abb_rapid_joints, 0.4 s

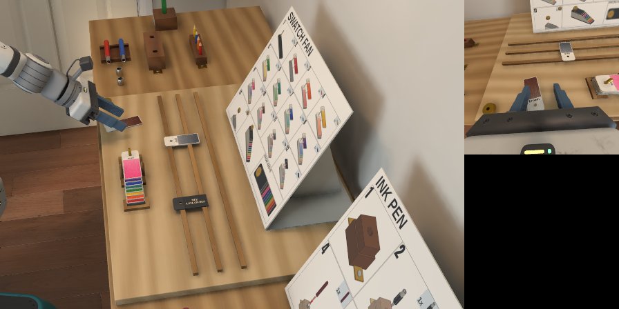R joints -26 -7 139 77 -6 108, 484 179 49, 73 24 -64, 31 -95 0, 49. Torso joints 300. Camera 861 -1154 1003, -7 79 -61, 100 9 0
MoveAbsJ [-25.8,-6.9,138.7,77.0,-6.2,108.4], vmax, fine, tool0;
g_MoveTo 48.8;
Set_torso [299.6];

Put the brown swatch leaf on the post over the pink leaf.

MoveAbsJ [-23.2,-6.7,137.5,77.1,4.3,100.0], vmax, fine, tool0;
